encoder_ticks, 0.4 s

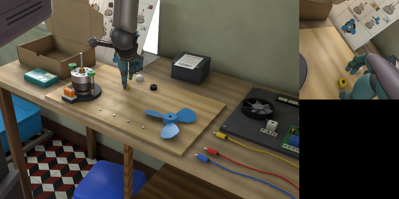R joints 36 87 14 87 -28 -25 -15, 540 -138 45, 2 0 -100, 100 8 2, 46, tips 15 16 124, 24 78 125, 6 77 125, -10 40 66, -22 39 59. Torso joints 934. Base. Camera -455 -411 583, 84 16 -51, 20 -98 3
2462,3037,2208,3035,1734,1764,1872,46,15,16,124,24,78,125,6,77,125,-10,40,66,-22,39,59,934,0,0,2048

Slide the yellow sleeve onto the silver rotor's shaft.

2462,3053,2207,3021,1731,1763,1872,38,15,21,124,24,73,125,6,72,125,-10,40,65,-21,40,59,934,0,0,2048
